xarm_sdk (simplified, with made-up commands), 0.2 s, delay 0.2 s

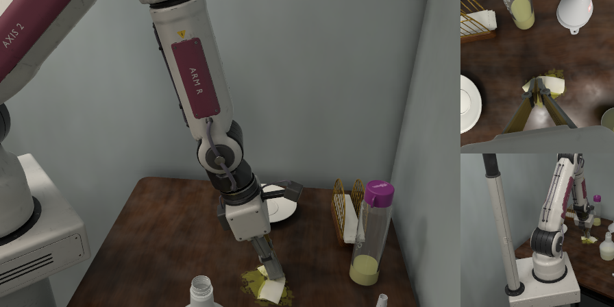R 414 -292 22, 27 -20 -94, -60 -80 0, 1. Camera -23 -737 617, 53 69 -49, 80 -61 0
arm.set_servo_cartesian([413.6, -291.5, 22.3, 180.0, -19.9, -36.7])
arm.set_gripper_position(9)

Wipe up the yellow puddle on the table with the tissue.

arm.set_servo_cartesian([436.6, -310.4, 21.7, 180.0, -20.0, -36.7])
arm.set_gripper_position(1)
